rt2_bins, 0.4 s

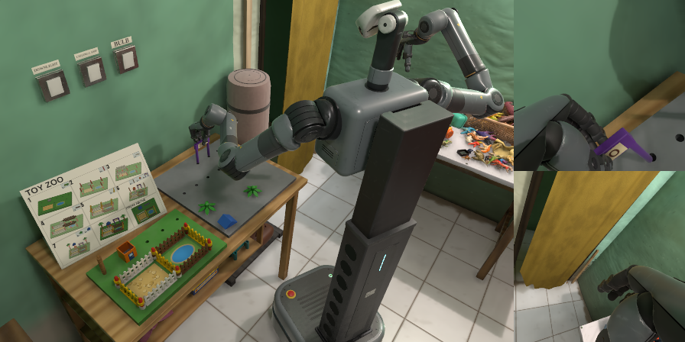R 360 -452 485, 0 -1 -100, 92 -39 0, 96, tips 17 -13 122, 29 106 123, 6 107 125, -18 107 121. L 671 331 128, 2 1 -100, -92 -39 -2, 7, tips 17 -34 124, 25 -59 125, 6 -58 125, -13 -41 57. Base. Camera -659 781 1107, 67 -38 -64, -47 -88 3

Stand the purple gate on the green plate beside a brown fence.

0 128 128 128 128 128 128 0 128 128 128 128 128 128 128 128 128 128 128 128 73 164 137 128 130 130 255 128 128 128 128 128 128 128 128 128 128 128 128 128 128 128
